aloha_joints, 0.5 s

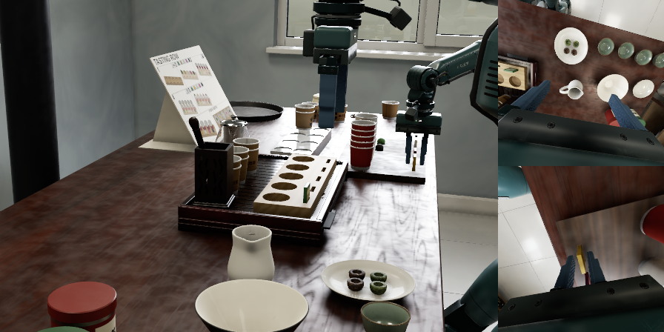R joints 79 97 -103 135 -106 72 -50, 257 -369 45, 0 0 -100, 100 0 0, 24. L joints -17 114 31 106 116 -95 27, 381 387 301, 0 0 -100, 0 100 0, 110. Torso joints 335. Base. Camera 264 1299 476, 24 -93 -27, -97 -26 2
[-0.303, 1.995, 0.548, 1.848, 2.019, -1.654, 0.476, 1.00, 1.377, 1.699, -1.797, 2.364, -1.859, 1.265, -0.866, 0.22, 0.335, 0.000, 0.000, 0.000]

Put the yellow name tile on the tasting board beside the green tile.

[-0.304, 1.995, 0.548, 1.848, 2.019, -1.654, 0.475, 1.00, 1.377, 1.699, -1.797, 2.364, -1.858, 1.265, -0.866, 0.00, 0.335, 0.000, 0.000, 0.000]
